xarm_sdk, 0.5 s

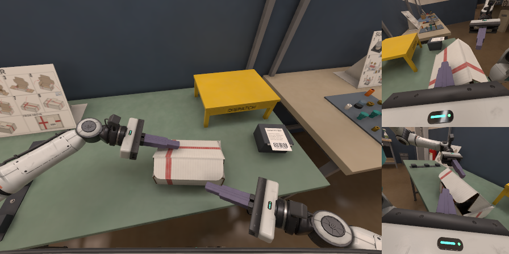R 287 -56 138, 42 87 -27, 90 -43 0, 0. L 430 53 144, 5 -93 -37, -100 -5 0, 0. Base. Head 0 50. Camera 147 0 577, 64 0 -76, 0 -100 0
right.set_servo_cartesian([287.3, -56.5, 138.3, -179.9, -74.4, 64.1])
right.set_gripper_position(0)
left.set_servo_cartesian([430.1, 53.1, 144.5, -179.9, -68.1, -87.1])
left.set_gripper_position(0)
base.move(0.0, 0.0, 0.0)
head.move(-0.1, 49.8)

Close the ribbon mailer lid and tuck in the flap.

right.set_servo_cartesian([312.4, -43.3, 140.4, -179.9, -74.4, 63.6])
right.set_gripper_position(2)
left.set_servo_cartesian([429.2, 53.0, 143.5, -180.0, -67.9, -87.2])
base.move(0.0, 0.1, 0.0)
